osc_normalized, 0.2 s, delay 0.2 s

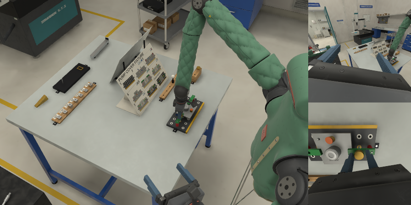R 527 -442 86, 0 0 -100, 13 99 0, 36. L 527 307 692, 65 -76 -7, -74 -61 -30, 110. Base. Camera 468 743 1491, 12 -66 -74, -99 -15 -3

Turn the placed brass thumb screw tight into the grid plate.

[0.000, 0.000, 0.000, 0.000, 0.000, 0.000, 1.00, 0.002, 0.002, -0.001, 0.000, 0.000, 0.000, -1.00, 0.000, 0.000, 0.000]
